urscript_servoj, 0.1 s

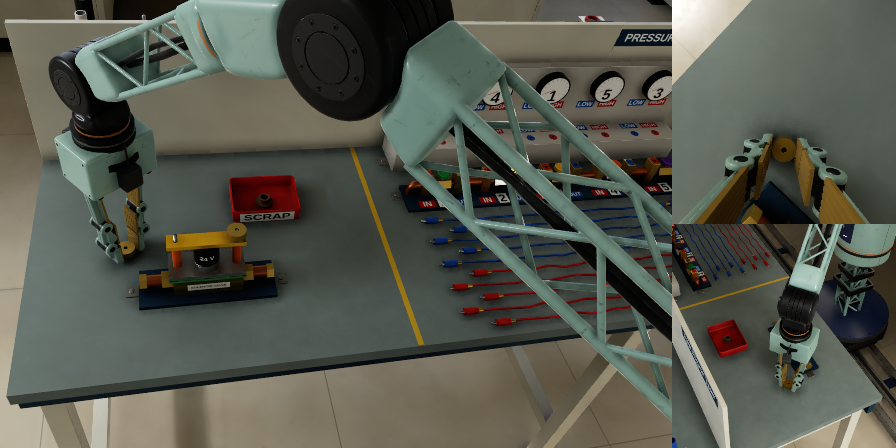R joints -42 65 61 0 55 5, 790 672 30, 0 0 -100, 60 -80 0, 31. Torso joints 157. Camera 5 567 876, 66 -23 -71, -21 -97 12
servoj([-0.7251, 1.1269, 1.0614, -0.0035, 0.9568, 0.0786])
rq_move(210)
set_torso([0.157])

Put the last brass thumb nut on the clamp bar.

servoj([-0.7252, 1.1244, 1.0624, -0.0039, 0.9580, 0.0005])
rq_move(255)
